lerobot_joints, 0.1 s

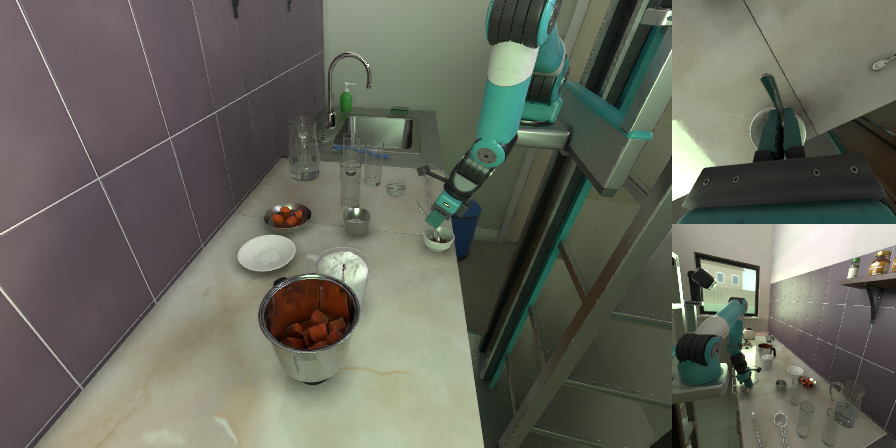R joints -67 60 142 23 -23 92, 419 96 74, 36 -9 -93, -28 -96 -2, 5. Torso joints 901. Camera 471 876 568, 23 -79 -57, -96 -27 -1
{"j1.pos": -67.2, "j2.pos": 59.9, "j3.pos": 141.6, "j4.pos": 23.3, "j5.pos": -23.2, "j6.pos": 92.4, "grip.pos": 5, "t1.pos": 900.6}

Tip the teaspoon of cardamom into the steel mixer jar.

{"j1.pos": -65.2, "j2.pos": 58.8, "j3.pos": 139.8, "j4.pos": 20.8, "j5.pos": -17.9, "j6.pos": 95.4, "grip.pos": 0, "t1.pos": 900.6}
